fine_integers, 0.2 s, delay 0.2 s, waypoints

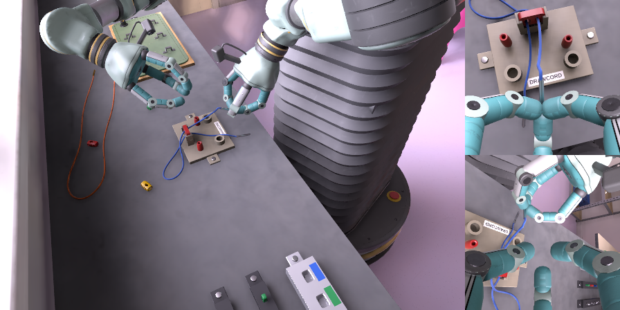R 454 -163 129, -43 75 -51, 59 66 47, 20, tips 0 -18 147, 16 9 146, -16 9 146. L 375 -103 55, 42 -31 -85, -18 -95 26, 0, tips 0 8 133, 7 -5 133, -6 -3 132. Base. Camera 753 303 527, -44 -50 -74, -68 73 -8
45375,-16262,12929,-5261,-21931,-9341,1983,0,-1772,14669,1566,890,14639,-1551,917,14637,37550,-10306,5453,27627,-1676,6583,0,0,796,13264,690,-502,13267,-563,-272,13209,0,0,0

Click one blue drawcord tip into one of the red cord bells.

45366,-16282,12819,-5260,-21932,-9328,1996,0,-1774,14665,1571,904,14635,-1558,931,14633,40795,-10300,7999,26740,-5343,5692,0,0,392,13061,304,-164,12940,-162,-115,12915,1,-60,-1
